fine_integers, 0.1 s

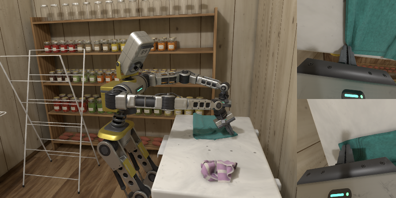R 662 62 871, 44 21 -87, -78 -38 -49, 2. L 578 349 864, -6 0 -100, -99 -10 6, 3. Base. Camera 724 -1401 1535, -35 89 -30, 93 36 -4
66194,6239,87069,-22796,14218,-3707,179,57818,34884,86413,22933,-20823,-674,256,0,0,0

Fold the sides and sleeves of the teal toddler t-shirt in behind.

66220,6246,87027,-22791,14209,-3724,0,57666,34904,86205,22929,-20816,-715,533,-4,5,-2
